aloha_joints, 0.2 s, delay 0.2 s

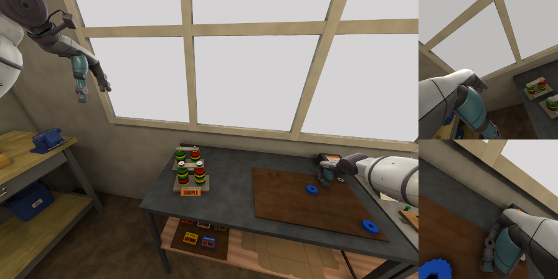R joints 93 55 -101 62 75 -32 29, 859 -568 9, 0 0 -100, 99 -17 0, 12, tips 25 35 133, 26 80 135, 9 54 82. L joints 93 63 -36 102 66 -104 34, 669 461 530, 0 0 -100, -99 -17 0, 119, tips 22 14 152, 30 -130 154, 6 -130 154. Torso joints 524. Base. Camera 171 9 662, 85 9 -52, 10 -99 0
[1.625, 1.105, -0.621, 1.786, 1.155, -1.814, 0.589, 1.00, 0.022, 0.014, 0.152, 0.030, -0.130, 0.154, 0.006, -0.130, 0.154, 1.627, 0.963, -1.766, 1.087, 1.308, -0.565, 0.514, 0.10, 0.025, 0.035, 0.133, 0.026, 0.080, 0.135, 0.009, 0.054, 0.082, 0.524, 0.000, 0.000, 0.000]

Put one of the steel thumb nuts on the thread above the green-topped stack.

[1.629, 1.106, -0.619, 1.786, 1.156, -1.816, 0.589, 1.00, 0.022, 0.014, 0.152, 0.030, -0.130, 0.154, 0.006, -0.130, 0.154, 1.718, 1.000, -1.784, 1.175, 1.308, -0.631, 0.518, 0.00, 0.025, 0.041, 0.130, 0.027, 0.072, 0.132, 0.009, 0.056, 0.078, 0.523, 0.000, 0.000, 0.000]
